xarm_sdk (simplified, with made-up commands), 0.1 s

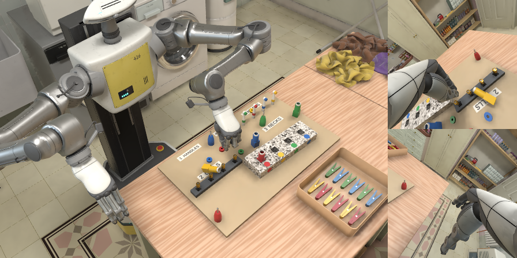R 567 -405 249, 0 0 -100, 100 -8 0, 104, tips 9 -10 133, 25 112 135, 7 113 135, -11 113 131. L 613 19 140, 1 0 -100, -98 22 -1, 0, tips 17 -43 135, 18 -57 136, 7 -47 80, -11 -43 72. Base. Camera 1128 -572 1076, -51 45 -73, 70 71 -6
right.set_servo_cartesian([566.7, -405.5, 249.1, 180.0, -0.3, 85.2])
right.set_gripper_position(850)
right.move_thumb(8.8, -10.0, 133.1)
right.move_index(24.9, 112.2, 134.9)
right.move_middle(6.5, 112.7, 135.3)
right.move_ring(-11.4, 113.1, 131.3)
left.set_servo_cartesian([612.5, 19.5, 139.6, -179.6, 0.1, -102.6])
left.set_gripper_position(0)
left.move_thumb(17.2, -42.8, 134.8)
left.move_index(18.1, -56.8, 136.1)
left.move_middle(6.9, -47.4, 80.5)
left.move_ring(-11.1, -43.2, 71.7)
base.move(0.0, 0.0, 0.0)

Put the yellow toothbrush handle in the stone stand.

right.set_servo_cartesian([566.7, -405.0, 249.2, 180.0, -0.2, 85.2])
left.set_servo_cartesian([611.4, 18.5, 139.7, -180.6, 0.3, -98.6])
left.move_thumb(16.7, -41.8, 134.8)
left.move_index(17.5, -58.8, 136.1)
left.move_middle(6.9, -47.4, 80.6)
left.move_ring(-11.1, -43.2, 71.8)
